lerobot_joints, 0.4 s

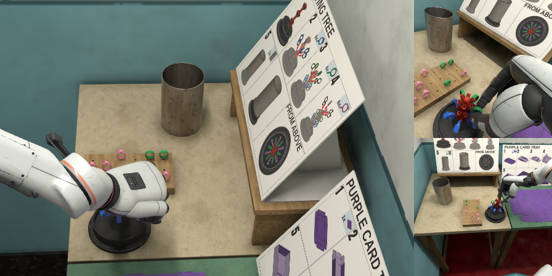R joints 32 2 123 42 47 -73, 553 -116 111, 4 34 -94, 100 -6 2, 0, tips 22 51 176, 23 83 178, 9 62 105, -14 57 94, -30 55 84. Torso joints 455. Base. Camera 134 -906 1157, 44 57 -69, 83 -56 6
{"j1.pos": 31.6, "j2.pos": 1.6, "j3.pos": 122.9, "j4.pos": 42.5, "j5.pos": 47.0, "j6.pos": -72.5, "grip.pos": 0, "thumb_x.pos": 21.7, "thumb_y.pos": 50.6, "thumb_z.pos": 176.4, "index_x.pos": 22.7, "index_y.pos": 82.5, "index_z.pos": 178.4, "middle_x.pos": 9.3, "middle_y.pos": 62.0, "middle_z.pos": 104.8, "ring_x.pos": -13.8, "ring_y.pos": 57.2, "ring_z.pos": 93.6, "little_x.pos": -30.4, "little_y.pos": 55.2, "little_z.pos": 84.2, "t1.pos": 454.8, "forward.pos": 0.0, "left.pos": 0.0, "turn_left.pos": 0.0}

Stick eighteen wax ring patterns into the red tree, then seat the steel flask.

{"j1.pos": 33.4, "j2.pos": 3.4, "j3.pos": 117.0, "j4.pos": 36.4, "j5.pos": 52.8, "j6.pos": -75.0, "grip.pos": 0, "thumb_x.pos": 21.5, "thumb_y.pos": 50.0, "thumb_z.pos": 176.4, "index_x.pos": 22.4, "index_y.pos": 83.0, "index_z.pos": 178.3, "middle_x.pos": 9.3, "middle_y.pos": 62.0, "middle_z.pos": 105.0, "ring_x.pos": -13.9, "ring_y.pos": 57.0, "ring_z.pos": 93.4, "little_x.pos": -30.2, "little_y.pos": 55.2, "little_z.pos": 84.0, "t1.pos": 454.8, "forward.pos": -0.2, "left.pos": -0.1, "turn_left.pos": 0.0}
